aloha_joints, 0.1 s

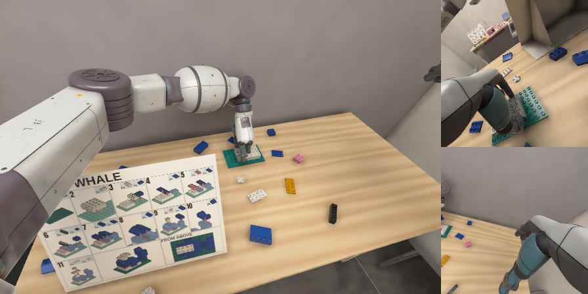R joints 90 69 -29 118 -109 95 -144, 654 -397 405, 0 0 -100, 100 0 0, 119, tips 21 -14 152, 30 130 154, 6 130 155. L joints 111 20 -100 65 123 -89 -114, 742 30 31, 0 0 -100, 91 42 0, 37, tips 22 -19 153, 21 -96 154, 9 -56 78. Torso joints 402. Base. Head 11 46. Camera 224 15 594, 68 13 -72, 19 -98 0
[1.942, 0.344, -1.744, 1.131, 2.138, -1.557, -1.995, 0.31, 0.022, -0.019, 0.153, 0.021, -0.096, 0.154, 0.009, -0.056, 0.078, 1.571, 1.205, -0.503, 2.059, -1.902, 1.663, -2.507, 1.00, 0.021, -0.014, 0.152, 0.030, 0.130, 0.154, 0.006, 0.130, 0.155, 0.402, 0.000, 0.000, 0.000, 0.189, 0.807]

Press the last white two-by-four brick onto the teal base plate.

[1.942, 0.343, -1.750, 1.129, 2.142, -1.555, -1.998, 0.19, 0.023, -0.044, 0.149, 0.025, -0.072, 0.150, 0.009, -0.056, 0.078, 1.570, 1.203, -0.504, 2.057, -1.904, 1.662, -2.508, 1.00, 0.021, -0.014, 0.152, 0.030, 0.130, 0.154, 0.006, 0.130, 0.155, 0.403, 0.000, 0.000, 0.000, 0.186, 0.808]
